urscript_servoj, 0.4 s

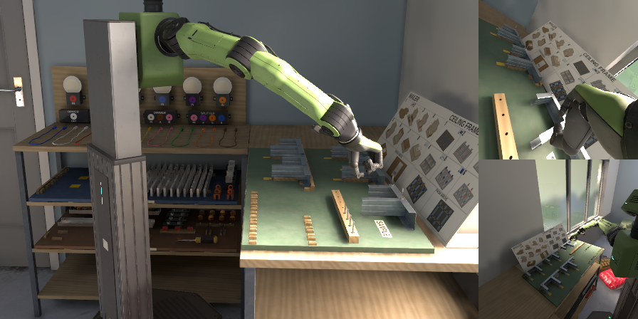R joints -45 87 48 40 83, 338 -713 127, 14 -6 -99, 99 3 14, 5, tips 17 33 106, 18 62 107, 7 43 74, -10 40 66. Torso joints 791. Base. Camera -728 -1667 579, 54 80 -28, 83 -56 0
servoj([-0.7807, 1.5178, 0.8453, 0.6922, 1.4549])
rq_move(242)
set_thumb([0.017, 0.033, 0.106])
set_index([0.018, 0.062, 0.107])
set_middle([0.007, 0.043, 0.074])
set_ring([-0.010, 0.040, 0.066])
set_torso([0.791])
set_base([0.000, 0.000, 0.0000])

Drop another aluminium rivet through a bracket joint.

servoj([-0.7911, 1.3991, 0.7765, 0.7462, 1.3551])
rq_move(241)
set_middle([0.006, 0.043, 0.074])
set_torso([0.787])
set_base([0.000, 0.000, 0.0001])
